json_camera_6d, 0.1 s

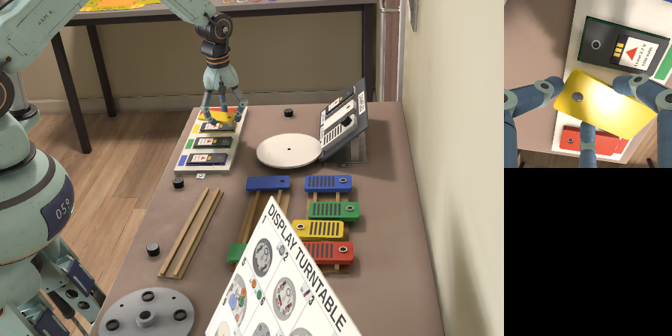R -73 -142 1627, 9 85 52, -91 -14 39, 57, tips 0 -36 146, 32 18 146, -32 18 146. Base. Camera 803, -10 -84 -53
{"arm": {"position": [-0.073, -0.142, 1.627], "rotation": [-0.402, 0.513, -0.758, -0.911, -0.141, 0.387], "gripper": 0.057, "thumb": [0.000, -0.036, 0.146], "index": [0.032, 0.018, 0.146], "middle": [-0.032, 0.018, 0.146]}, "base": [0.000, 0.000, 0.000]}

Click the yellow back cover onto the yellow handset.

{"arm": {"position": [-0.076, -0.145, 1.660], "rotation": [-0.194, 0.538, -0.820, -0.977, -0.029, 0.213], "gripper": 0.042, "thumb": [0.000, -0.032, 0.146], "index": [0.025, 0.015, 0.145], "middle": [-0.026, 0.015, 0.145]}, "base": [0.000, 0.000, 0.000]}
